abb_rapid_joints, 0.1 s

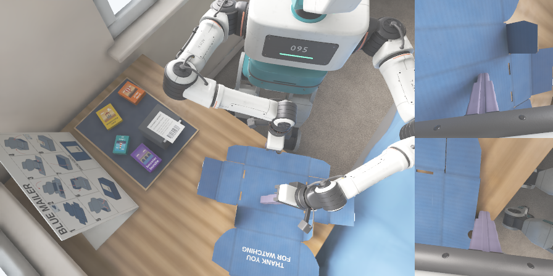R joints 103 15 -105 110 -81 76 1, 353 -13 15, -1 0 -100, -100 -1 1, 0. L joints 88 24 -95 74 -70 61 -136, 553 0 17, 2 -51 -86, 0 -86 51, 0. Torso joints 239. Base. Camera 712 -121 932, -35 -12 -93, -21 98 -5
T_ROB_R: MoveAbsJ [102.9,15.2,-104.7,110.0,-81.2,75.5,1.2], vmax, fine, tool0;
T_ROB_R: g_MoveTo 0.0;
T_ROB_L: MoveAbsJ [87.6,23.7,-94.6,73.7,-69.7,60.7,-135.9], vmax, fine, tool0;
T_ROB_L: g_MoveTo 0.0;
Set_torso [239.2];
Set_base [0.0,0.0,0.0];

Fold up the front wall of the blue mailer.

T_ROB_R: MoveAbsJ [103.5,15.3,-104.3,107.6,-80.3,76.2,-0.9], vmax, fine, tool0;
T_ROB_R: g_MoveTo 0.2;
T_ROB_L: MoveAbsJ [86.8,23.1,-95.1,73.1,-69.8,60.8,-136.2], vmax, fine, tool0;
T_ROB_L: g_MoveTo 0.1;
